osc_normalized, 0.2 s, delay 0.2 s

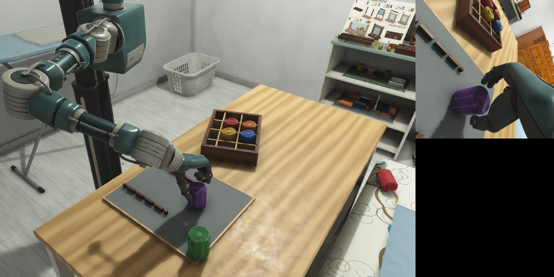R 495 -412 76, 33 -3 -94, 32 94 8, 62, tips 15 8 124, 23 85 126, 7 86 125, -10 40 66, -21 39 59. Base. Camera 688 -1043 689, -21 80 -56, 96 28 4

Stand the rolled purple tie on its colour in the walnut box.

[0.000, 0.002, -0.007, 0.000, 0.000, 0.000, -0.31, 0.000, 0.000, 0.000, 0.000, 0.000, 0.000, 0.000, 0.000, 0.000, 0.000, 0.000, 0.000, 0.000, 0.000, 0.000, 0.000, 0.000, 0.000]
